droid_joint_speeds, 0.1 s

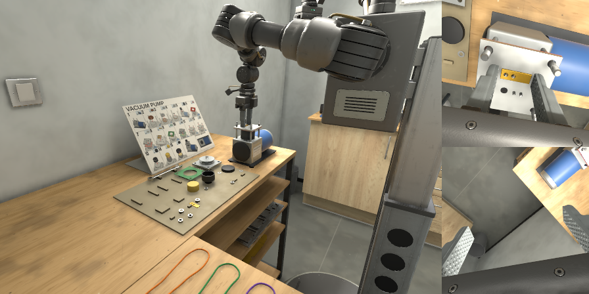R joints 170 37 -125 119 -83 60 -172, 338 -302 532, 0 0 -100, 53 85 1, 110. L joints 105 -9 -111 86 -68 16 3, 487 -46 178, 0 0 -100, -4 -100 0, 41. Torso joints 820. Base. Camera -8 886 444, 53 -78 -34, -83 -56 0

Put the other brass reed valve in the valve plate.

[0.01, 0.00, 0.01, 0.00, 0.00, 0.01, 0.01, 0.00, 0.21, 0.23, 0.23, 0.33, -0.12, 0.03, 0.29, 0.55, -0.001, 0.000, 0.000, 0.00]
